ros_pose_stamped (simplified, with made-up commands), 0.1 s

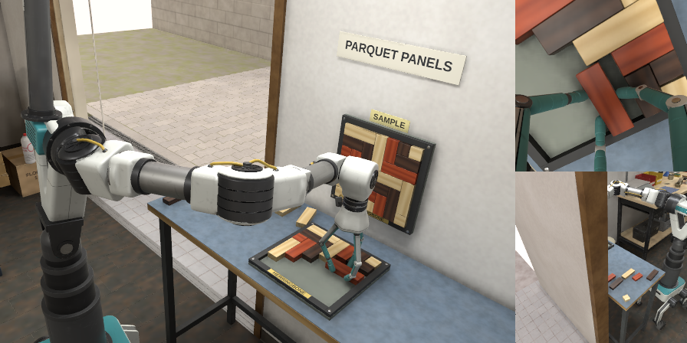R 598 -508 28, 0 0 -100, 64 -76 0, 41, tips 0 -26 198, 27 14 200, -22 11 199. Base. Camera -162 -1114 797, 53 71 -46, 81 -58 5
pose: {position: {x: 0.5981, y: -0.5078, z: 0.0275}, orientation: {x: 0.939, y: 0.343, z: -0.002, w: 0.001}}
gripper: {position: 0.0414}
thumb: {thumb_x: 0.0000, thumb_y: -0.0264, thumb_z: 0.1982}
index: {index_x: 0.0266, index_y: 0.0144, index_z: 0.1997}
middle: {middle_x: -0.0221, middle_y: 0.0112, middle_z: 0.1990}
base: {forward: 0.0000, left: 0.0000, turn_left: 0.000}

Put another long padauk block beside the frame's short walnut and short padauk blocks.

pose: {position: {x: 0.5976, y: -0.5074, z: 0.0269}, orientation: {x: 0.939, y: 0.343, z: -0.002, w: 0.001}}
gripper: {position: 0.0267}
thumb: {thumb_x: 0.0000, thumb_y: -0.0249, thumb_z: 0.1980}
index: {index_x: 0.0246, index_y: 0.0134, index_z: 0.1997}
middle: {middle_x: -0.0211, middle_y: 0.0112, middle_z: 0.1990}
base: {forward: 0.0000, left: -0.0001, turn_left: 0.000}
